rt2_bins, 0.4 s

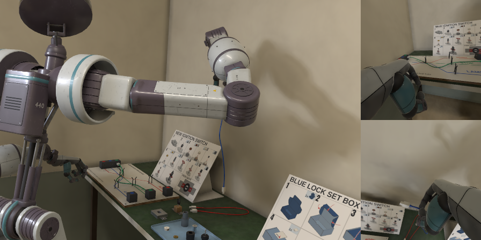R 590 -466 1334, 3 29 -96, 68 -71 -20, 0, tips 24 47 133, 28 64 136, 9 56 79. L 453 201 831, 14 -49 -86, -98 6 -19, 10, tips 24 -37 134, 26 -79 135, 8 -54 93. Base. Camera -975 -980 1481, 90 41 -17, 42 -91 6

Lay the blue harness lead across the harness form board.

0 126 161 129 133 124 134 254 128 128 128 128 128 128 128 128 128 128 128 128 128 128 128 235 128 128 128 128 128 128 128 128 128 128 128 128
